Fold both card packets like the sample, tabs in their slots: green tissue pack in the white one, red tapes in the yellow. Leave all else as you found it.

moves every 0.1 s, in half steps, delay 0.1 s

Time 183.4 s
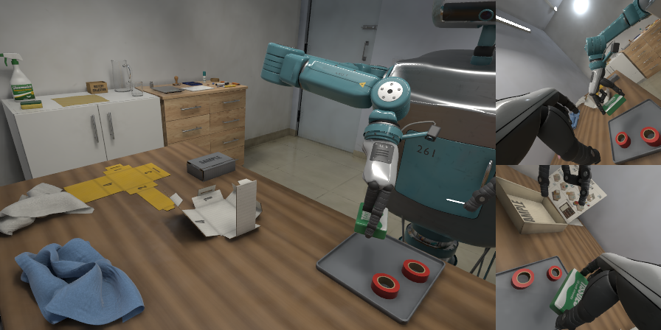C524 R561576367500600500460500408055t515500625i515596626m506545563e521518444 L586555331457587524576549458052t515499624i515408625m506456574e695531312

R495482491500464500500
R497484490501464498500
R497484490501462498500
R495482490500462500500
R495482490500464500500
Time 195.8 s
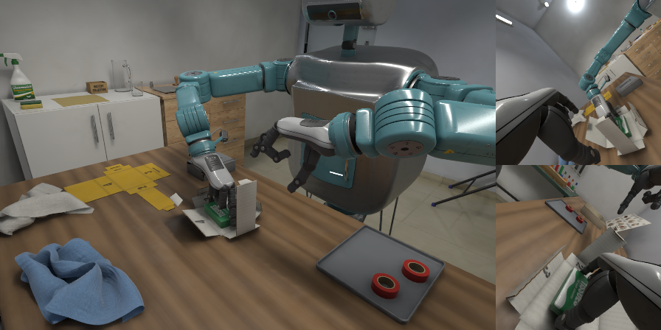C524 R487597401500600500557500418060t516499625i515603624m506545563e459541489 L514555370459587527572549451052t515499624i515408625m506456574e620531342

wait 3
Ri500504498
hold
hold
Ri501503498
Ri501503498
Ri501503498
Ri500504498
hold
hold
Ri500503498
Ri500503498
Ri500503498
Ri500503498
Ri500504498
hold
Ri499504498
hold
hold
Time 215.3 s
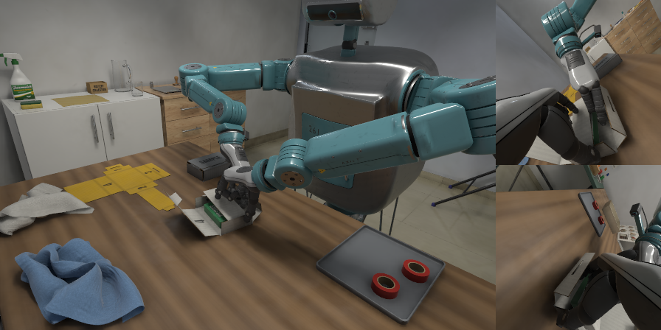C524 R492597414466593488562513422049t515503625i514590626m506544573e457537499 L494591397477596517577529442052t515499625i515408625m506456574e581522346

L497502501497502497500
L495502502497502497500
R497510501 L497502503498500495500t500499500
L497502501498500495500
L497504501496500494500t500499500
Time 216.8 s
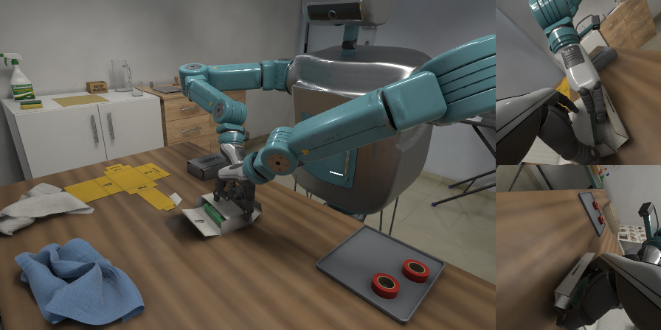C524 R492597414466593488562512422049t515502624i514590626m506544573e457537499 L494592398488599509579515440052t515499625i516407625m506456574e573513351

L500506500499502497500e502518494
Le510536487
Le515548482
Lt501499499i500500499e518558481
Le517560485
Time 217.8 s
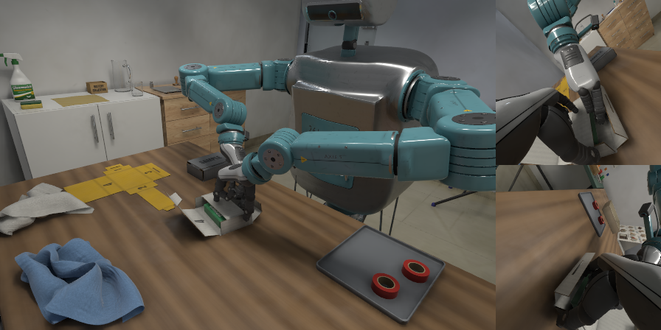C524 R492597414466593488562512422050t515502624i514590626m506544573e457537499 L494593398488599509578515439052t515498624i515407625m506456574e579534346

Lt500499501
hold
hold
R485486516 L513484490495502502500t500499500
R475462531 L528464483489506506500t500501500i500503500
R471438542 L539450487480510512500t500501500i500504498
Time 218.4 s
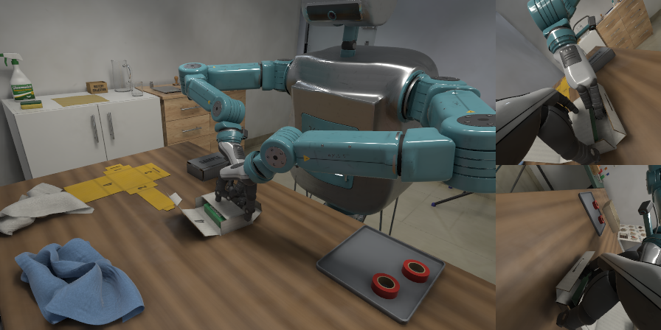C524 R490595416465593489561513422049t516503625i515590626m506544573e456536500 L495591397487599507577514438051t515498625i515408626m506456574e581535345

R469430546 L543456500474512516500t500499500i500502498
R471420536502500501500t499504500i500498500m500500502 L536474523472514517500t500497500i500499500m500500499
R479416520502502501500i500492500e504448529 L526494543472516517500t500499500i500500499m499500500
R482434497503514497500t500504500e503458503 L522506558472516517500t500498498i500501498m500500501
R478462479502526494500t500503500i500498500 L522510564472516517500t502498498i500501499m500500501
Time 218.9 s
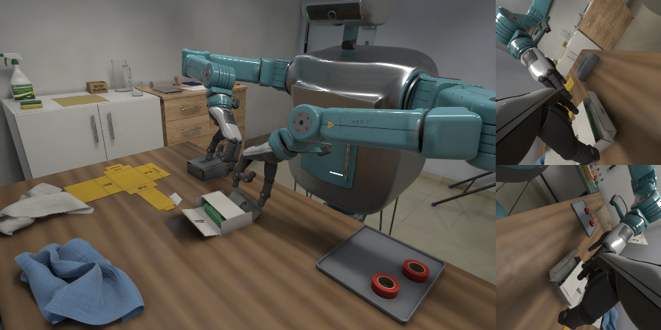C524 R483575425465593490560514421043t515506625i515585626m506544574e456525513 L504583401472595486567509426048t515497624i515411624m506456574e587527343

R475486466503532493500t500503500i500498500 L519514566472516517500t500499499
R472494461504534491500t500503500 L517512560474514516500t499501501i500498502
R470498460502536490500t500499500i500500499m500500499 L511506539485508511500
R470500462501536492500t500500499i500500499
R472500463501536492500t500499500m500499500 Li500500501
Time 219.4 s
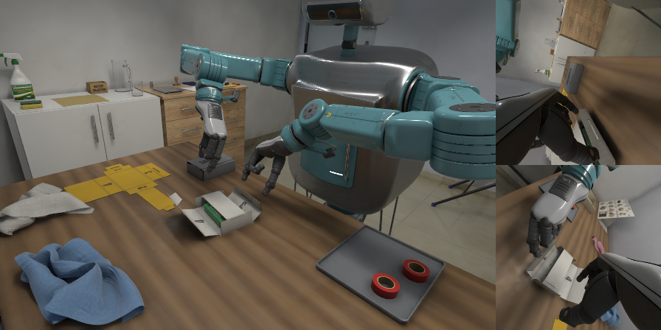C524 R476572416471596502535512407039t515509625i515583625m506544574e456522505 L507585414459586472558501419048t515496624i515410625m506456575e578531347

R472500463503536493500t500501500i500498500m500500499
R470500462501536492500t500502500i500500501m500500501
R470502462501536492500
R470500462502536490500m500500501e509492461
R472500463504536491500
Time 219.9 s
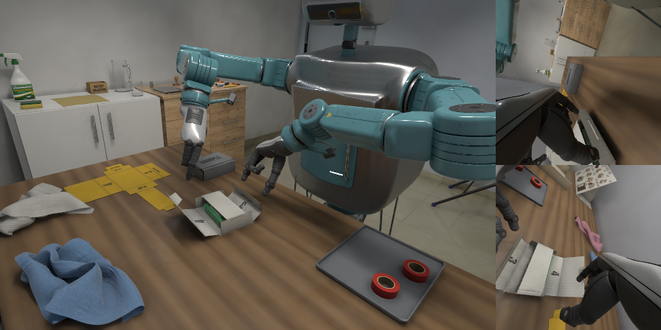C524 R469572407482598512504513401038t515511624i515583626m506544575e458522496 L507585414459587472558501419048t515496624i515410626m506456575e578531347

R472500463503536493500
R472502463501536492500
R469500464501536492500
R469500464501536492500
R469500464503536493500
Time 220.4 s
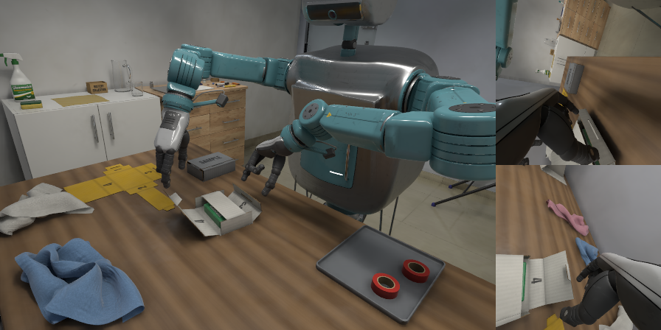C524 R461572397496598519472517405037t515511624i515583626m506544575e461521485 L507585414459587472558501419048t515496624i515410626m506456575e578531347

R471500465503536493500
R471500465501536492500
R471502465501536492500
R472506467503536493500
R475514471503534493500i500500499
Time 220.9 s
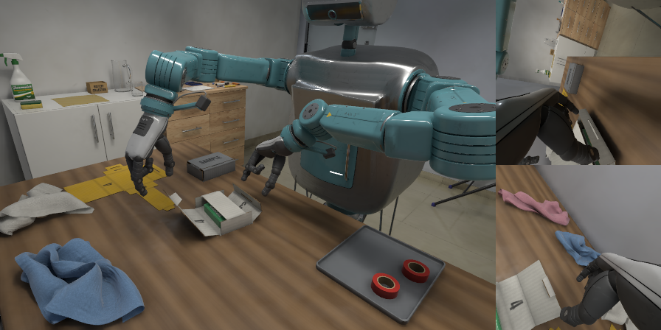C524 R454572388510597520444523420037t515511624i515583626m506544575e467522472 L507585414459587472558501419048t515496624i515410626m506456575e578531347

R478532474500528494500
R479554477500520496500t500498500i500502499
R487582484501510498500i500502500e518538477
R496592494
R500562500
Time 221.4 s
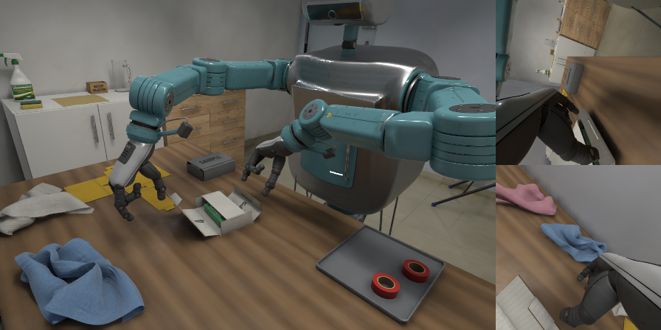C524 R450586382519596519432527432039t515510624i515584625m506544575e474528461 L507585414459587472558501419048t515496624i515410626m506456575e578531347

R500524500
hold
hold
hold
R499498502 L499518502
R499496502 L501538503500502500500
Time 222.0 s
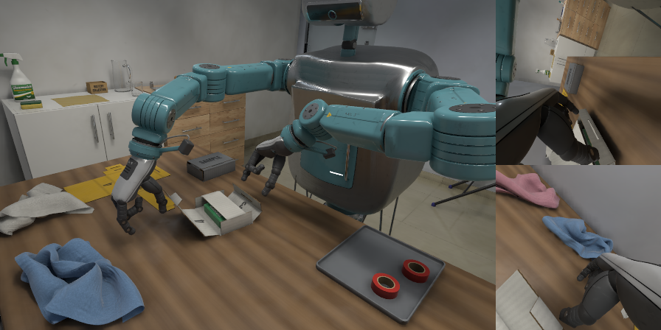C524 R450592382518596519432526432040t515509624i515584625m506544575e474532461 L507585414459587472558501419048t515496624i515410626m506456575e578531347

R498498499 L500546500
L498542499
L495526496
R504498501 L491510494
R517490511504500495500 L491500494
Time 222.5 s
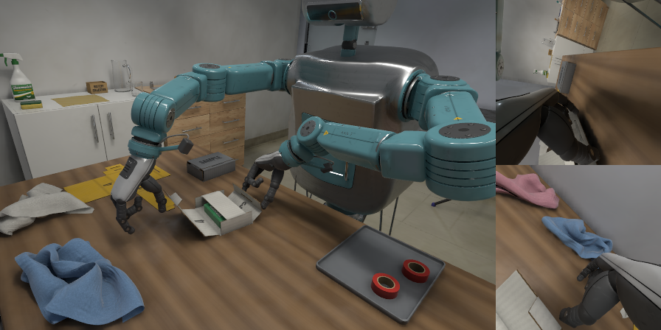C524 R450592382518596519432526432040t515509624i515584625m506544575e474532461 L507595414458587472557501418048t515496624i515410626m506456575e577539347

R530480522511500489500
R538474528515500484500 L496496499
R541476527515498484500 L495494496
R543480528514498486500 L495492496e498486499
R546486531513498488500 L493492495
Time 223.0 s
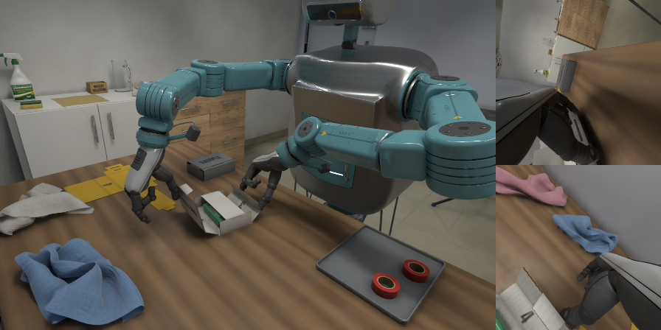C524 R458587388527592527435538434040t515509624i515584625m506544575e472529463 L505594413458587472557501418048t515496624i515410626m506456575e577538347

R552498538514498486500e488490515 L493494495
R559510542518498481500 L493494495
R553520536521498480500 L491496494
R541524527521496480500 L490496494
R531522519524494477500 L490498492
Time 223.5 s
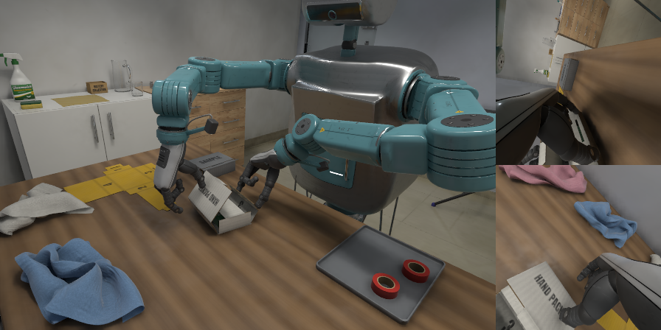C524 R471587398539583541443556440040t515510624i515584625m506544575e470529466 L504592412458587472557501418048t515496624i515410626m506456575e577535347

R523516513524494477500 L492500493
R518510509513496488500 L492502493
R512504509499500502500 L491502494
R508502507493502508500 L493504495t500501500
R506502507493502508500 Li501500499
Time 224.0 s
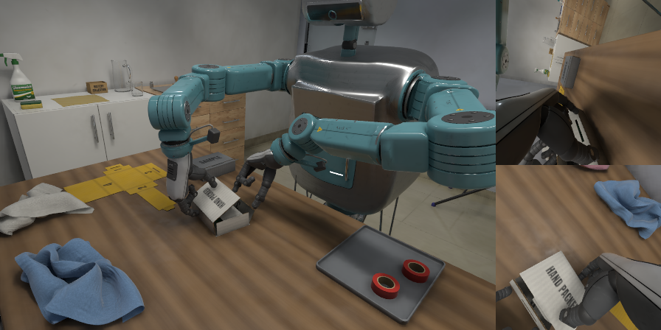C524 R478590402546572552452570447040t515509624i515585625m506544575e473532462 L502592410458586472557501418049t515496624i515410626m506456575e577534347

R505502504i500498500
hold
Lt502500500
Ri501498501
Li500501501
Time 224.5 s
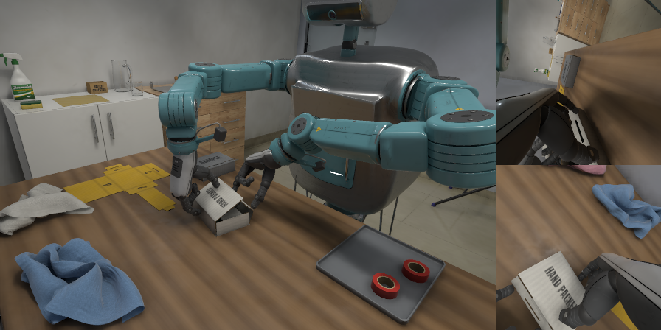C524 R478590402544575549449566445041t515509624i515585625m506544575e470532465 L501592410458586472558501418049t514497624i516409625m506456575e577534347

Lt502500501
L496504499t502500501
R498502499501500498500 L495504496501500498500t500500501
R496504499501500496500 L493504495t499500500
R495504496504498495500i500498500 L494504493
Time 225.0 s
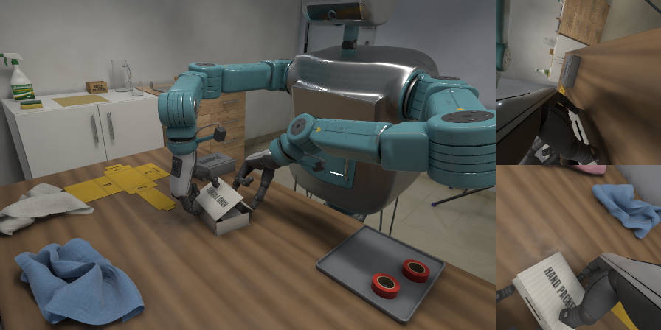C524 R478590402544575549449566445040t515509624i515584626m506544575e471532465 L501592410458587473557502418049t516497625i515410625m506456575e577534347

R496504494507498494500 L492504493t499502499i500501500m500500499
R494506493507498492500 L492504493t499501500m500500498
R493508495507498492500t501501500 L491504494
R496506499506498496500i501501499 L493504495
hold
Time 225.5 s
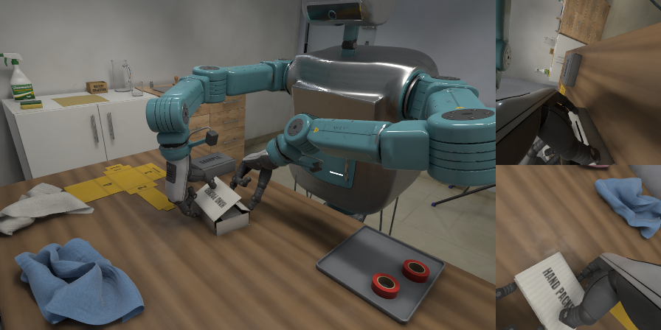C524 R477591401548569554454572448040t515509624i515583626m506544575e475534460 L499591409458587473557502418050t515498625i514410625m506456573e576533347

Ri500501500
hold
Lm500500499
Rt500501501
R498502499501500498500
hold
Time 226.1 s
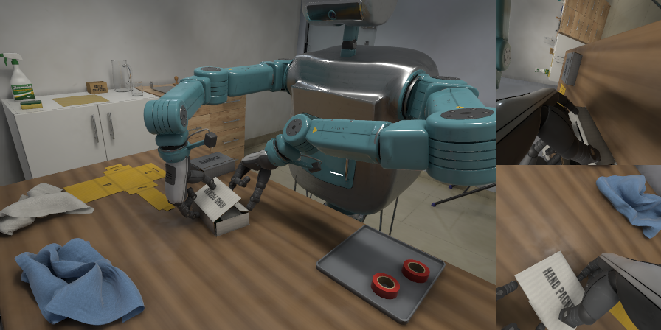C524 R477591401548568555455573449040t515509625i515584625m506544575e475534459 L499592408458587473557502418050t515498625i514410625m506456572e576533347

R497502497503498497500 L498502499
R495504496506498496500t500499500i500499500m500500499
R495506496509496495500 L497502497
R495506496507496494500m500500498
R495504496
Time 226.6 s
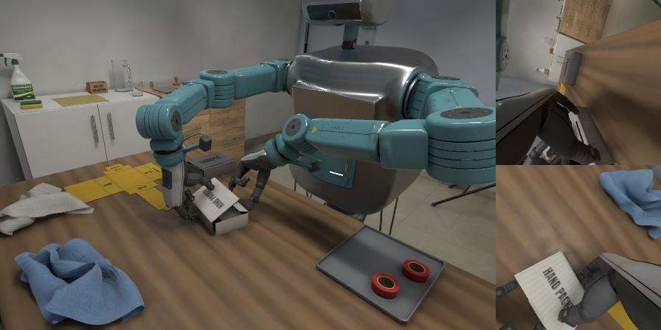C524 R476592401550564559459577451040t516508625i515583625m506544574e480535454 L498591408458587473557502418050t515498625i515410625m506456572e576533347

R493502495499500502500 L499504497
hold
hold
L498502499
hold
L500500500500500500500
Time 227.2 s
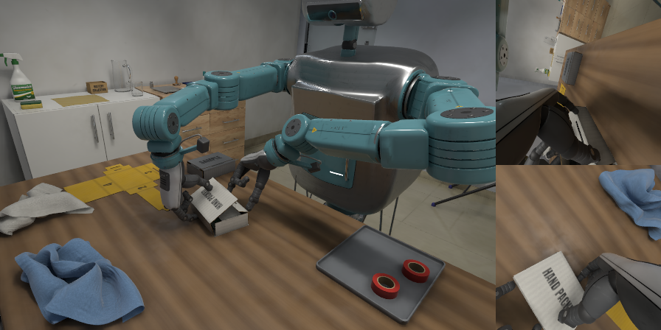C524 R475592400549564559459577452041t516508625i515583625m506544573e483536452 L498591408458587473557502418050t515498625i515410625m506456572e576533347

hold
hold
hold
hold
L498502499
L496502499498498499500
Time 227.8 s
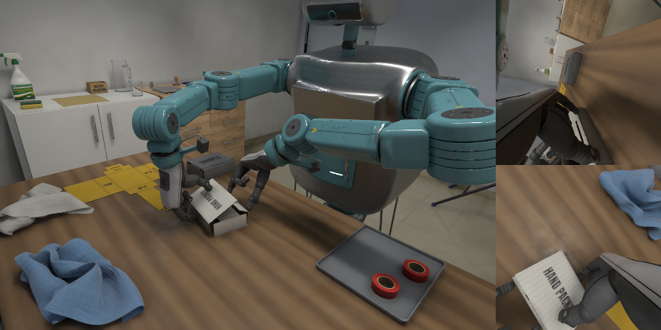C524 R475592400549564559459577451041t515508625i515583625m506544573e483536452 L498591408458587473557502418050t515498625i515410625m506456572e576533347

hold
L499504497
L501504498
hold
hold
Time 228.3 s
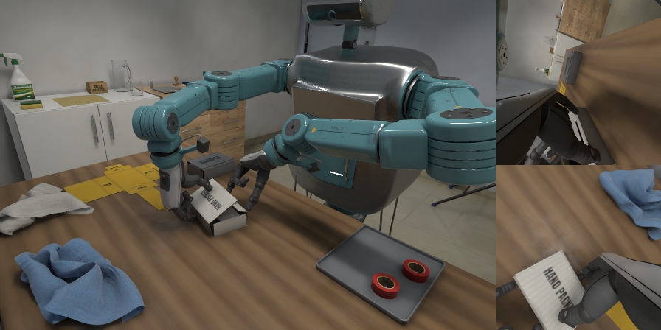C524 R475592400549564559459577451041t515508625i515583625m506544573e483536452 L498591408458587472558501418050t515498625i514410625m506456572e576533347

hold
L500500500500500500500
hold
hold
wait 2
L498502499
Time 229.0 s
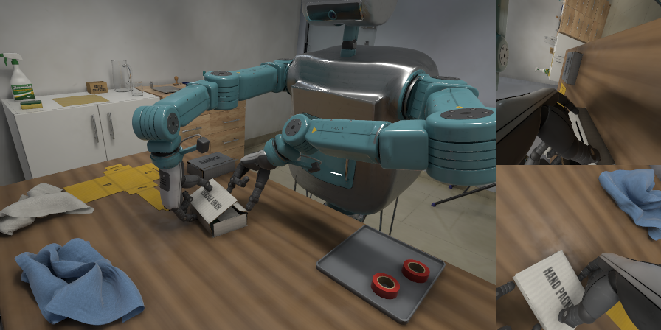C524 R475592400549564559459577451041t515508625i515583625m506544573e483536452 L498591408458587472557502418050t515498625i515410625m506456572e576533347

L499502497
L499504497498498499500
hold
hold
R499502502497502503500
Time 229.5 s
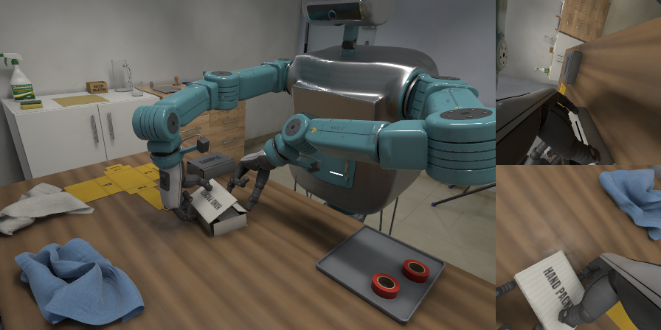C524 R475592400549564559459577451041t515508625i515583625m506544573e483536452 L498591408458586472558501418050t515498625i514410625m506456572e576533347

R503504503491504507500
R503504503487504510500 L498502499
R503504503487504510500
hold
R502502501
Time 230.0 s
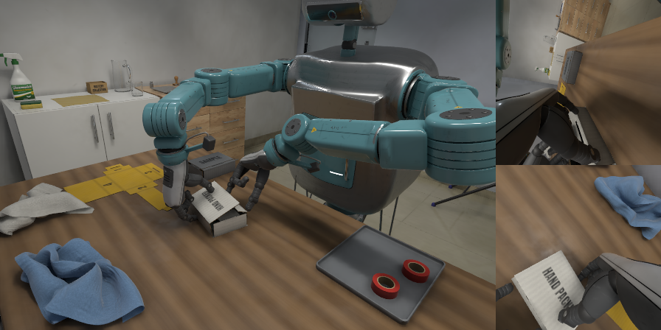C524 R476593401546571553453571447041t516508625i515583625m506544573e475535460 L498591408458586472558501418050t515498625i515410625m506456572e576533347

hold
hold
hold
L500500500500500500500
hold
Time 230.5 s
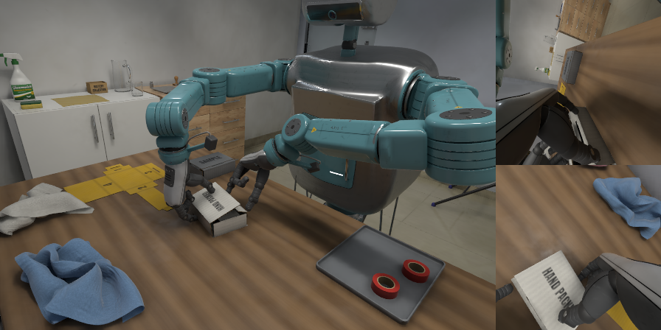C524 R476593401546572552452570447041t515508625i515583625m506544573e474535461 L498591408458586472558501418050t515498625i515410625m506456572e576533347

hold
hold
hold
L498502499
L499502497
hold
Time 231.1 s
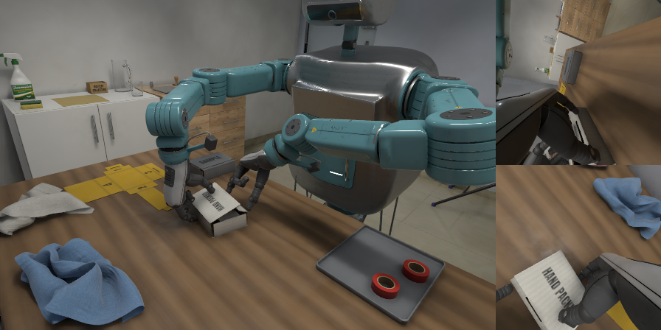C524 R476593401546572552452570447041t515508625i515583625m506544573e474535460 L498591408458586472558501418050t515498625i515410625m506456572e576533347

hold
L498502499
hold
hold
hold
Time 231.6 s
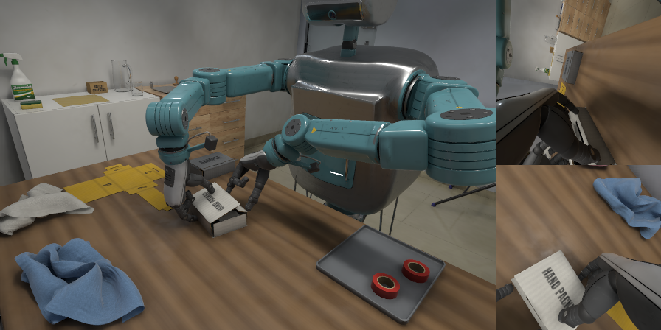C524 R476593401546572552452570447041t515508625i515583625m506544573e474535460 L498591408458586472558502418050t515498625i515410625m506456572e576533347

R499502502493502506500 L498502499499500497500
R501502503489502511500
R501502503490502509500
R502502501493502506500 L499502497
R500502500494502504500
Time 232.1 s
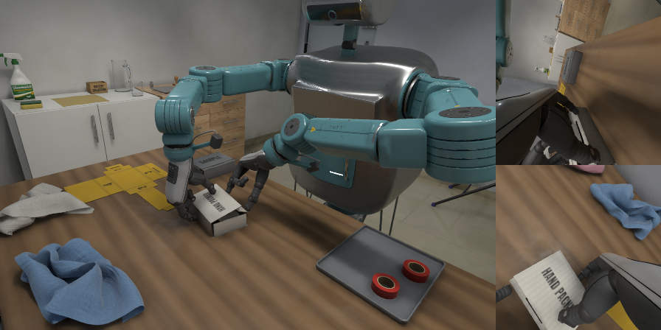C524 R476594401543577547448564443041t516507625i515583625m506544573e471534464 L498591408459587472558501418050t515498625i515410625m506456572e576533347

L497502497
hold
R500500500
hold
L500500500500500500500
R500502500499500502500
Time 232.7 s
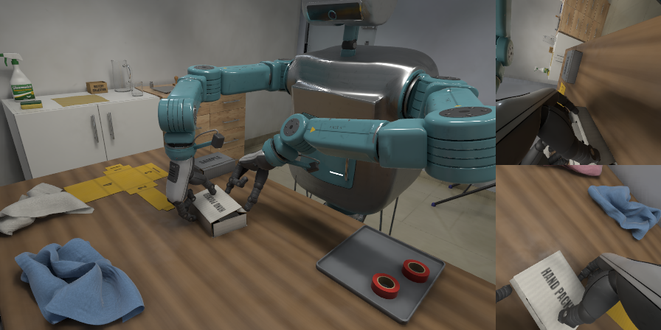C524 R476594401542579545446562442041t515508625i515583625m506544573e470534466 L497591407459587472558501418050t515498625i515410625m506456572e576533347

R502502501497500503500 L498502499
R502502501497500503500 L496502499
R501502503497500503500
R499502502496500505500
R500502500496502505500 L499502497
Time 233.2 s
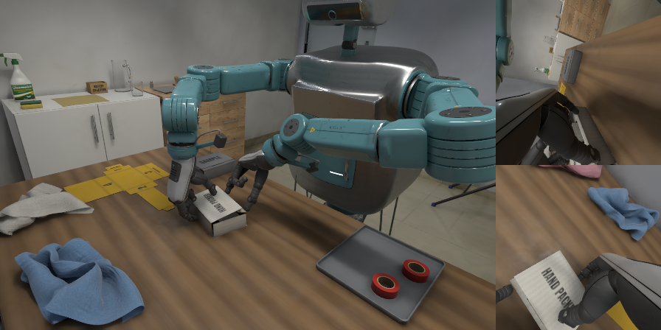C524 R476594401540580544445560441041t515508625i515583625m506544573e469534467 L497591407458587472557501418050t515498625i515410625m506456572e576533347

R500502500497502503500
hold
hold
R502502501497500503500 L498502499
R502502501496500505500
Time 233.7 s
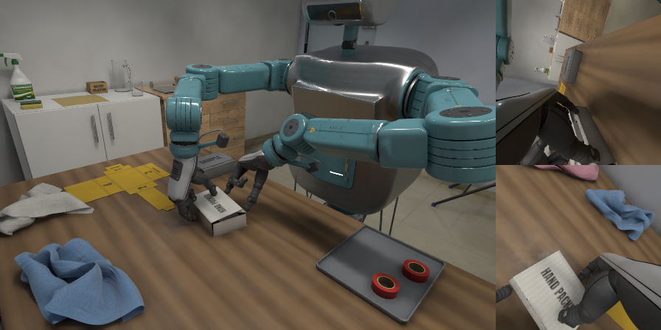C524 R476594401539582541443557440041t516508625i515583625m506544573e468533469 L497591407459587472558501418050t515498625i515410625m506456572e576533347

R502502501493500506500
R500502500493502506500
R499504502493502506500
R502504501493500506500
R500504500494500504500
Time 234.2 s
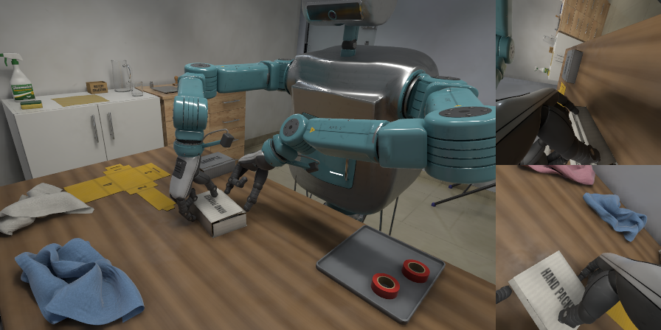C524 R476594401535586537440551438041t515508625i515583625m506544573e466533471 L497591407459587472558501418050t515498625i515410625m506456572e576533347

R499504502496500505500
Rt500501500
hold
hold
R491490501 L507486498
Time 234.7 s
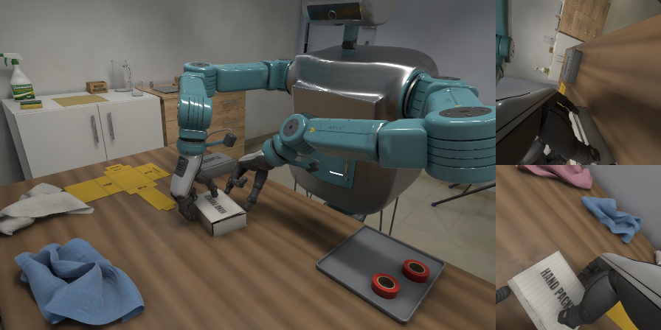C524 R476594401532588534439547437042t515506625i515583625m506544573e466533473 L497591407459587472558501418050t515498625i515410625m506456572e576533347

R479474505 L516466498
R470454516 L521444491
R468440533 L521432485
R475446531t500501500i500501500m500500502 L517440485t500501500i500499500m500500502
R487472516t500499500i500499500m500500501 L508470490i500501500
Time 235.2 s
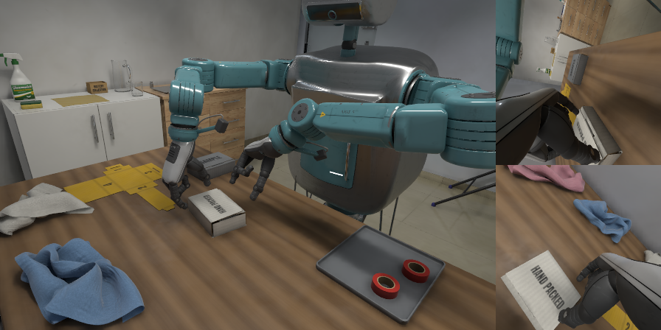C524 R471586404532588534438547437041t515508625i515583625m506544573e463529477 L501581405458586472558501418050t515498625i515411625m506456572e581526346

Ri500499500 L501494496m500500501
Rm500500499 Lm500500499
hold
R497494503m500500499 L503492499
R488476515 L507474492
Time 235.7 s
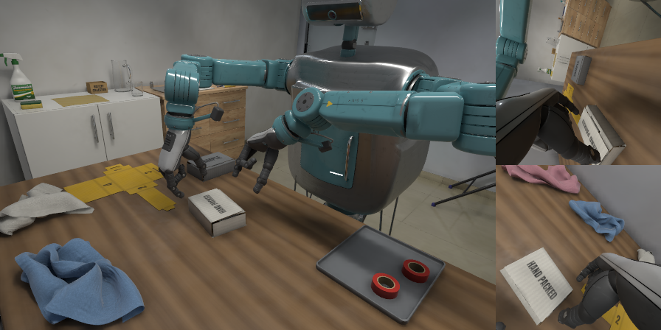C524 R469582407532588534439547437041t515507625i515582625m506544573e462527479 L502577404459587472558501418050t515499625i515412625m506456573e583523345

R483466521 L511462489
R488476515 L509472495
hold
R498500499
hold
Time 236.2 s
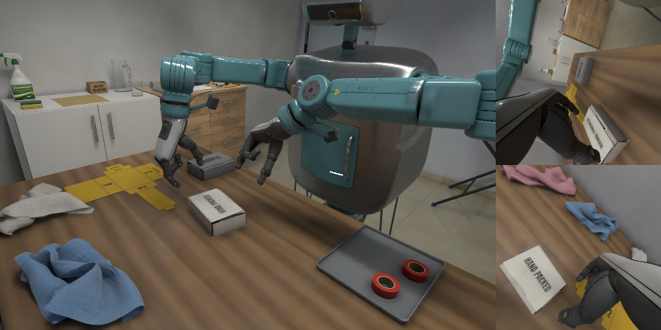C524 R467577410532588534439547437041t515507625i515582625m506544573e461525482 L504571403459587472558501418050t515499625i515412625m506456573e586519345

L500500500
Lt500501500i500498501
Lt500504500i500493501
Lt500509499i500489499m500500501
Lt501511499i501490499
Lt501509499i501490498m500500502
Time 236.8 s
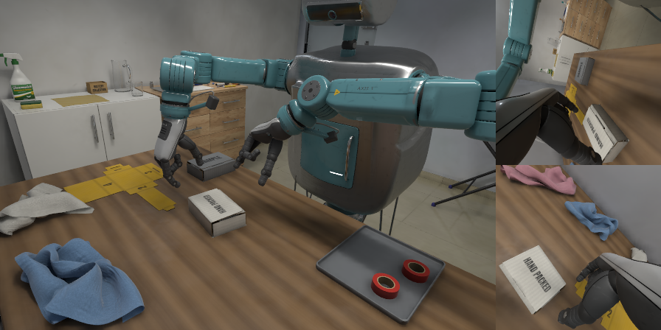C524 R466577410532588534439547437041t515507625i515582625m506544573e461525482 L504572403459587472558501418061t515505624i515402625m506457573e586519345

Lm500500501
Li500497499
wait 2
Rt500499500i500502500
Rt500494500i500509501
Rt500488500i500517500m500500501
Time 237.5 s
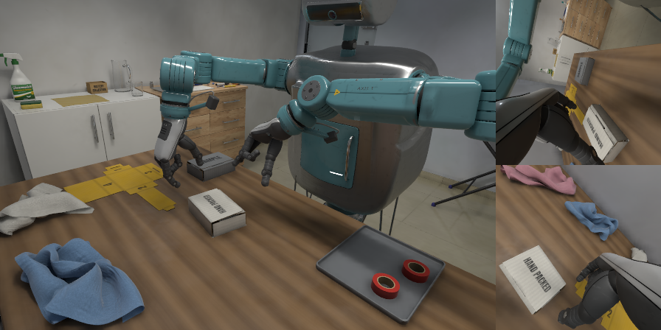C524 R466577410532588534439547437041t515507625i515583625m506544573e461525482 L504572403459587472558501418072t516512623i516394624m506457574e586519345

Rt500484499i500517499
Rt500487498m500500502
Ri500507498m500500501
hold
hold
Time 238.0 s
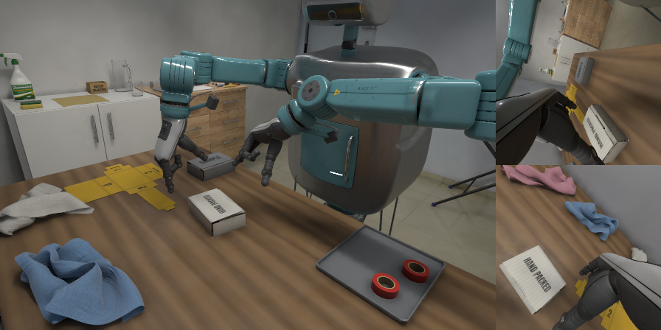C524 R466577410532588534439547437070t515489623i515603625m506544574e461525482 L504572403459587472558501418072t515512623i516394624m506457574e586519345

R503500493494486504500t500501500i500499500 L495500490512488498500t500496501i500501500
R504500484488472508500t500506502i500493502 L490502481520476497500t500490502i500506502
R505500483487466510500t500511501i500489501 L488502476525470497500t500492502i500509502
R507502483487466510500t500514500i500485498 L490502477525470497500i500508501
R507502483487466510500t500511497i500488494 L490502477526470495500
